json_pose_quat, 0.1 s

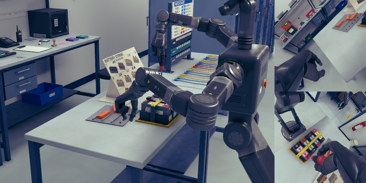R 491 -291 306, 6 -30 -95, -16 94 -31, 29, tips 15 24 124, 24 66 125, 6 70 126, -10 43 57, -22 42 52. L 366 371 201, 0 0 -100, -99 17 0, 6, tips 16 -32 124, 16 -62 126, 6 -43 74, -10 -40 66, -22 -39 59. Base. Camera -306 1658 792, 42 -85 -31, -90 -44 0
{"right": {"position": [0.491, -0.291, 0.306], "rotation": [0.015, -0.085, 0.984, -0.155], "gripper": 0.029, "thumb": [0.015, 0.024, 0.124], "index": [0.024, 0.066, 0.125], "middle": [0.006, 0.070, 0.126], "ring": [-0.010, 0.043, 0.057], "little": [-0.022, 0.042, 0.052]}, "left": {"position": [0.366, 0.371, 0.201], "rotation": [0.002, 0.646, -0.763, 0.000], "gripper": 0.006, "thumb": [0.016, -0.032, 0.124], "index": [0.016, -0.062, 0.126], "middle": [0.006, -0.043, 0.074], "ring": [-0.010, -0.040, 0.066], "little": [-0.022, -0.039, 0.059]}, "base": [0.000, 0.000, 0.000]}

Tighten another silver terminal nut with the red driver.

{"right": {"position": [0.491, -0.291, 0.307], "rotation": [0.008, -0.044, 0.987, -0.156], "gripper": 0.014, "thumb": [0.015, 0.035, 0.122], "index": [0.023, 0.061, 0.124], "middle": [0.006, 0.061, 0.122], "ring": [-0.010, 0.042, 0.057], "little": [-0.021, 0.041, 0.052]}, "left": {"position": [0.367, 0.371, 0.201], "rotation": [0.002, 0.646, -0.763, 0.001], "thumb": [0.015, -0.032, 0.124], "little": [-0.021, -0.039, 0.059]}}
